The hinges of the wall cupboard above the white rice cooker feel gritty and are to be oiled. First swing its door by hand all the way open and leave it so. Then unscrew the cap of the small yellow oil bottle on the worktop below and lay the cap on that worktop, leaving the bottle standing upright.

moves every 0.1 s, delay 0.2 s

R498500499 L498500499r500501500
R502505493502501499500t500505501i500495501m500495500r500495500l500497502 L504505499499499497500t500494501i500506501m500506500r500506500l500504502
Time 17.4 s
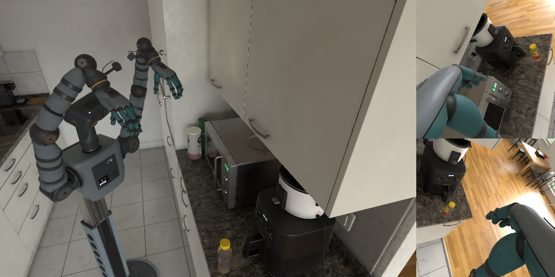C531 R427594432500600500587500450096t515488623i521606624m504606625r487607622l472604602e365594420 L450594507500600500413500550096t515512623i521394624m504394625r487393622l472396602e409603544

R510513484505502497500 L513513498497498491500t500489501i500511501m500512500r500512500l500509504
R517520475509503496500i500495501m500495500r500495500l500497502 L521520497495497487500t500488501i500512501m500512500r500512500
R522525469511504495500t500506501i500497500m500499500r500497500l500498501 L526524495494497484500t500487500i500512500m500512500r500512500
R523527467511504494500t500514502i500493501m500497500 L528526495493496483500t500488500i500511500m500512500r500512500l501505503
R523528468512503493500t500501500i500500499m500498500 L527527496493496483500t500488500i500511500m500512500r500512500l501510503
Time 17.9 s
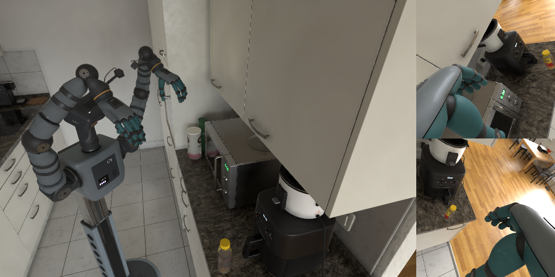C531 R433601425504599510585501447092t515493624i521600625m504601625r488601622l472601604e365595411 L458601506514599495413515546079t515500624i521407626m504406625r488406622l472404606e410608552

R523529470512501493500t500496499i500502500 L527527496493497483500t500489500i500511500m500512500r500511500l501512503
R523531472513500492500t500493499e497521466 L527527495493497482500t500487499i500505499m500502499r500505500l500509501
R523533475513499491500 L527528495494496482500t500501500i500501500m500501500l500502500
R522533477513497491500 L528528496494496483500t500499500i500501500m500502500r500502500l500504500
R522533480513495490500 L528527495494496483500t501487498i500510499m500506499
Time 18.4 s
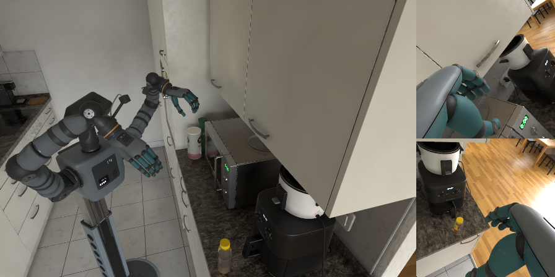C531 R448617409518593532584503445089t515495624i521599626m504599625r488600622l472600605e363605391 L476616503546587484421549536046t515482624i521422625m504420625r488421622l473417609e418629566

R521532483513494490500 L528527494494496483500t500499500i500502500m500502500l500502500
R519532485512494490500 L527524493494496482500t500491499i500505500m500503500l500501500
R519532485512494490500 L526521492494496482500t499507501i500496501m500499501
R520532485513494490500 L524518490495495483500e510541489
R520533485513495489500 L523514488496494483500e503524493
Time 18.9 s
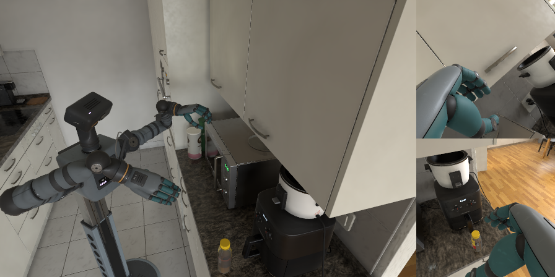C531 R461635400528578555589500455089t515494624i521599626m504599625r488600622l472600605e363622374 L494629499573565479439576523036t515477624i521427625m504424625r488423622l473420609e433659565

R520534486513497489500 L521508486496493482500e505514493
R520534487513499490500 L519504484496493482500e513520484
R521534488513502490500 L517500482497493482500e521530469
R521534490513505491500 L516496479497492483500
R519532492513508492500 L515492476498491483500
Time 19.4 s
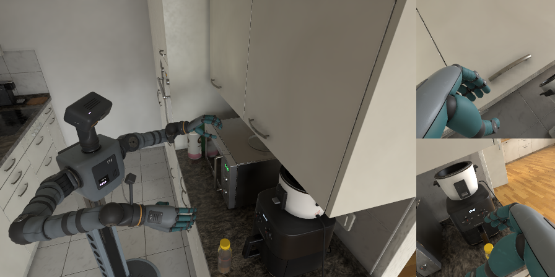C531 R474653393537556574591492460089t515494624i521599626m504599625r488600622l472600605e367641366 L507634492592537484465593511044t515483624i521423626m504423625r488423622l473420609e439675559

R516529495513510493500 L513488474499491483500
R514525498512512494500 L511486474499491483500
R513522499510513496500 L510485474498491483500
R511520500509513497500 L512485474498491483500
R510518501509512497500 L514485475499491484500e510501457
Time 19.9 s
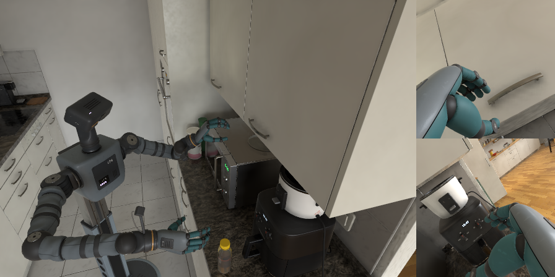C531 R485669390557531576581492442089t515494625i521599626m504599625r488600622l472600605e371657365 L516628478600506499494600504045t515483624i521423626m504423625r488423622l473420609e450690534

R510516501508511497500 L519487482499493488500e510492468
R508514501507510497500 L526489492499496492500
R506511502506508498500e511507504 L527492500
R505509502504506499500e509510504 L523495503500500499500
R502505501502504499500e509506504 L514497504
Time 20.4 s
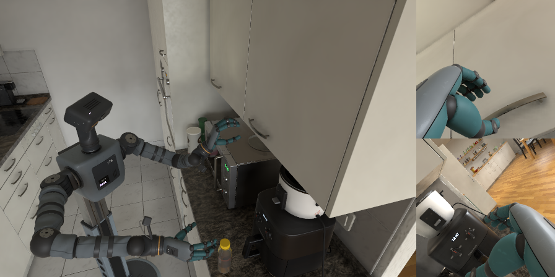C531 R492678389573517566567498426089t515494625i521599626m504599625r488600622l472600605e376656367 L528620468598484512516599502045t515483624i521423626m504423625r488423622l473420609e455690514

Re505504502
hold
hold
L498499501
hold
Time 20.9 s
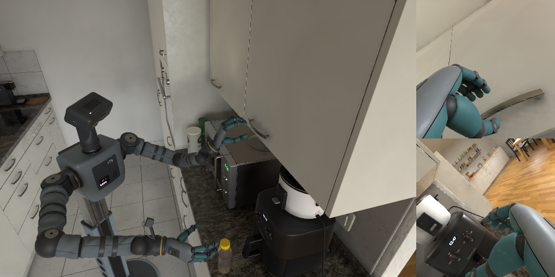C531 R493680389576514563564500423089t515494625i521599626m504599625r488600622l472600605e378658368 L533619469598484511516599502045t515483624i521423626m504423625r488423622l473420609e457687512

hold
R498499502 L497499501
R497498502 L497498501
hold
L498499501
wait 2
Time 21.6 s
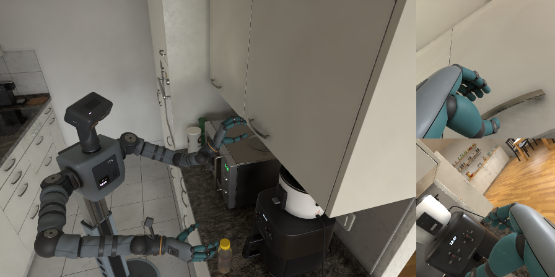C531 R493679389576514563564500423089t515494625i521599626m504599625r488600622l472600605e377657367 L533619469598484512516599502045t515483624i521423626m504423625r488423622l473420609e457687512

R499501501 L498499501
R499503501e503505501 Le501501497
R498505501e503507501 Le502502496
R498507500e502510501 Le503503495
R498509500e502513501 L498498500e503504495
R498511501e503514501 Le503505494
R498513501e503516501 Le504505494
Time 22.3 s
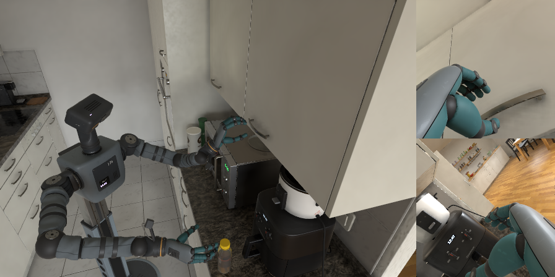C531 R493682389576514563564500423089t515494625i521599626m504599625r488600622l472600605e378660368 L533619469598484512516599502045t515483624i521423626m504423625r488423622l473420609e458688512

R499514501e503518501 Le504506494
R499516501e503520501 Le504507493
R498518501e503521501 Le504507493
R498519501e502522501 Le504507493
R498519501e502523501 Le504507493
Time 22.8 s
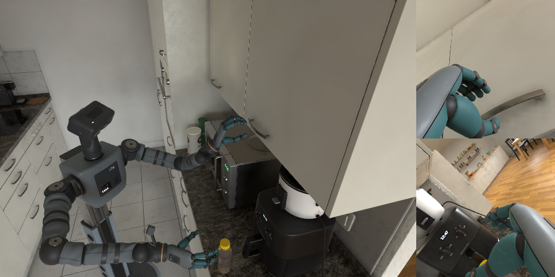C531 R493690389576514563564500423089t515494625i521599626m504599625r488600622l472600605e378668368 L533619469598484512516599502045t515483624i521423626m504423625r488423622l473420609e459692510

R498520501e503524501 Le504507492
R499521500e503524501 Le503507492
R499521500e503524501 Le503506492
R498521501e503524501 Le503506493
R498520501e502524501 Le502506492
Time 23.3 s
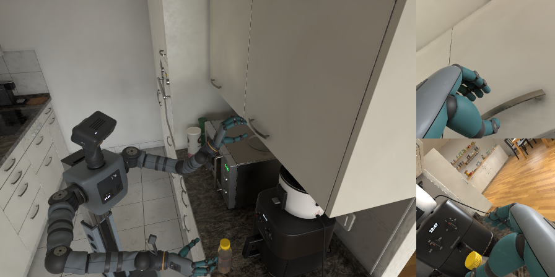C531 R493702389576514563564500423089t515494625i521599626m504599625r488600622l472600605e378679368 L533619469598484512516599502045t515483624i521423626m504423625r488423622l473420609e461696507

R498519501e502523501 Le502505492
R499519501e503523501 Le501505493
R499518501e503522501 Le501505493
R499517501e503521501 Le500505493
R498516501e502519501 L498500501e500504494
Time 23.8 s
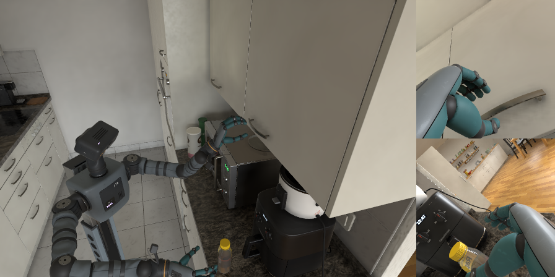C531 R493713389576514563564500423089t515494625i521599626m504599625r488600622l472600605e378691368 L533618469598484512516599502045t515483624i521423626m504423625r488423622l473420609e463699503

R498514501e502517501 Le500503495
R498512501e502515501 Le499503495
R499510501e503513501 Le499502495
R499509501e503512501 L498501501e499502496
R499506501e503510501 Le499502497
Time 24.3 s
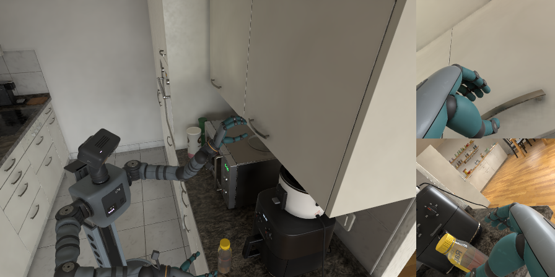C531 R493722389576514563564500423089t515494625i521599626m504599625r488600622l472600605e378700368 L533618469598484511516599502045t515483624i521423626m504423625r488423622l473420609e463701501

R498504501e502506501
hold
hold
hold
L505500501t500495500i500505500m500504500r500504500l500503500
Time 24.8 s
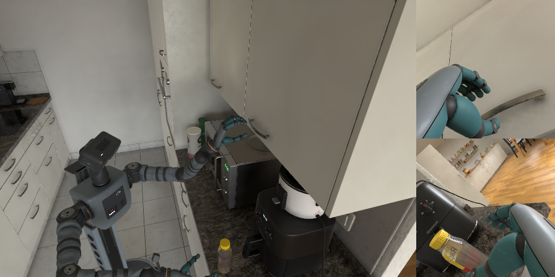C531 R493725389576514563564500423089t515494625i521599626m504599625r488600622l472600605e378703368 L533619469598484511516599502045t515483624i521423626m504423625r488423622l473420609e462701500

L512499502i500506500m500505500r500505500l500504500
L515498502t500495500i500507500m500505500r500505500l500504500
L514498502t500495500i500507500m500505500r500505500l500504500
L512498503i500507500m500505500r500505500l500504500
R499499501 L510498503t500496500i500507500m500505500r500505500l500504500
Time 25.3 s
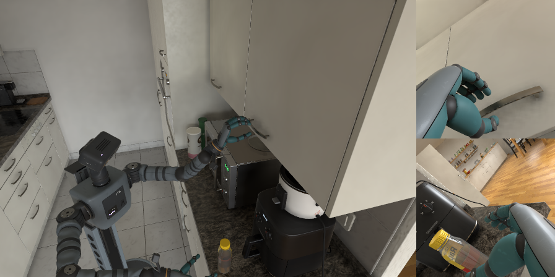C531 R493726389576514563564500423089t515494625i521599626m504599625r488600622l472600605e378703368 L538618470598484512516599502035t515478624i521429626m504428625r488427622l473424609e462699499

L508498502t500496500i500507500m500505500r500505500l500505500
L505499501t500495500i500507500m500505500r500505500l500505500
Lt500495500i500507500m500505500r500505500l500505500
L498500501t500495500i500507500m500505500r500505500l500505500
Lt500495500i500507499m500505500r500505500l500505500
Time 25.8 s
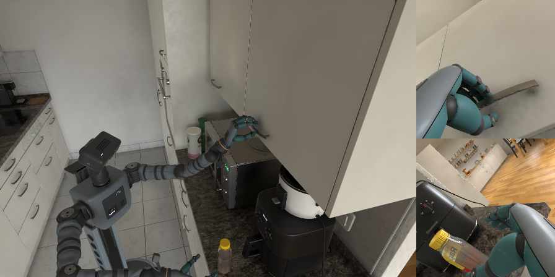C531 R493726389576514563564500423089t515494625i521599626m504599625r488600622l472600605e378703368 L545617470598484511516599502019t515472625i521440626m504435625r488435622l472431609e461694497

Lt500495500m500505500r500505500l500505500
Lt500495500i500503499m500506500r500505500l500506500
L497501501t500495500m500506500r500505500l500506500
L495501501500501499500t500495500m500506500r500505500l500506500
L492501501500503499500t500495500r500505500l500501500
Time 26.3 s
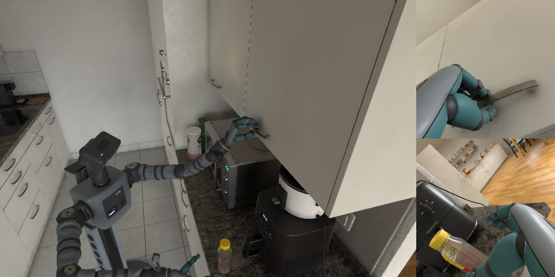C531 R493726389576514563564500423089t515494625i521599626m504599625r488600622l472600605e378703368 L545617470598484511516599502005t515464625i521446626m504443626r488443622l472439609e461693497

L490501501500505499500t500497499i500504499m500501499r500505500l501502499
L487500501500506499500t501491496i499508497m500501498r500506500l501504499
L486500501500505499500t501485494i499512495m500502498r500503498l501504499
L487500501500504499500t502482493i498514495m500503499r501505498l500503499
L489500500499503499500m500503499r501506497
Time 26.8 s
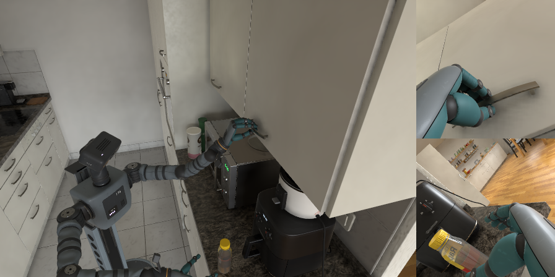C531 R493726389576514563564500423089t515494625i521599626m504599625r488600622l472600605e378703368 L543617470598482505517598501000t515462625i522445627m504449625r487448623l472441610e462697500

Lt502484494i499512495r501504498
hold
hold
hold
L499501500i499509497r500501500
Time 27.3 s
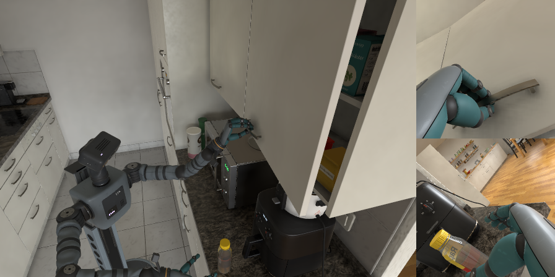C531 R493725389576514563564500423089t515494625i521599626m504599625r488600622l472600605e378703368 L539617470598481501519598500000t515459624i521449625m504451624r487451621l472442609e462699501

L495501501500503500500t502487495
L491501501500505499500
L485500502500506499500t501487495i498512495
L480500503499508498500r501503499
L476500504499510498500
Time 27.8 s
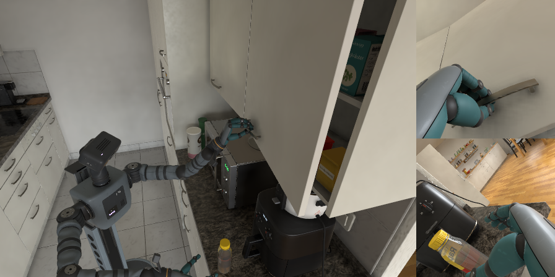C531 R494726389576514563564500423089t515494625i521599626m504599625r488600622l472600605e378703368 L539617470598481498519598500000t515458623i522447626m504451624r487451622l472441609e463700503

L474500505499512498500
L473500507499513497500
L474501508499514497500
L475501510499515497500
L477501511499515497500l501503499
